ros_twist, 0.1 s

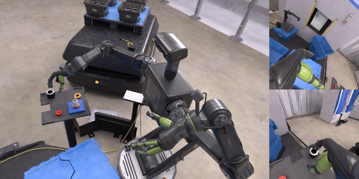R 617 -246 1017, 36 32 -88, 66 -75 0, 59, tips 15 10 125, 24 84 125, 6 84 126, -10 41 66, -22 39 60. L 337 379 1340, 57 -70 -43, -65 -70 28, 96, tips 15 12 123, 21 -106 124, 4 -106 125, -13 -107 122, -28 -104 102. Base. Camera 528 706 1840, -30 -68 -67, -94 32 10

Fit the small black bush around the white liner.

right_twist: {linear: {x: 0.099, y: -0.093, z: -0.049}, angular: {x: 0.02, y: -0.05, z: -0.14}}
right_gripper: {position: 0.059}
right_thumb: {thumb_x: 0.000, thumb_y: 0.000, thumb_z: 0.000}
right_index: {index_x: 0.000, index_y: 0.000, index_z: 0.000}
right_middle: {middle_x: 0.000, middle_y: 0.000, middle_z: 0.000}
right_ring: {ring_x: 0.000, ring_y: 0.000, ring_z: 0.000}
right_little: {little_x: 0.000, little_y: 0.000, little_z: 0.000}
left_twist: {linear: {x: 0.000, y: 0.000, z: 0.000}, angular: {x: 0.00, y: 0.00, z: 0.00}}
left_gripper: {position: 0.096}
left_thumb: {thumb_x: 0.000, thumb_y: 0.000, thumb_z: 0.000}
left_index: {index_x: 0.000, index_y: 0.000, index_z: 0.000}
left_middle: {middle_x: 0.000, middle_y: 0.000, middle_z: 0.000}
left_ring: {ring_x: 0.000, ring_y: 0.000, ring_z: 0.000}
left_little: {little_x: 0.000, little_y: 0.000, little_z: 0.000}
cmd_vel: {linear: {x: 0.000, y: 0.000}, angular: {z: 0.00}}
